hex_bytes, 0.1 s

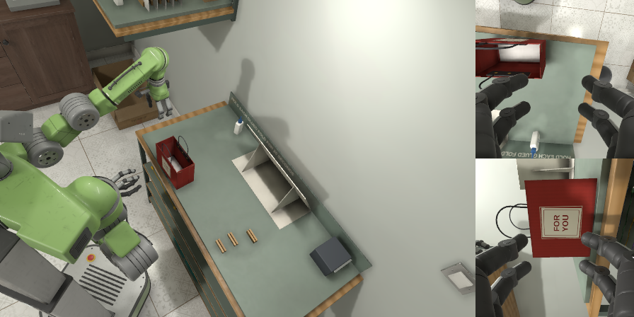R -262 1200 690, 82 0 58, 0 100 0, 59, tips 18 -38 147, 18 38 147, -18 38 147, -18 -37 147. L -180 974 902, 0 100 0, -61 0 80, 59, tips 19 38 146, 18 -38 146, -18 -38 147, -18 37 146. Base. Camera 2108, 12 81 57, 99 -15 0

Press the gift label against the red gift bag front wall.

done
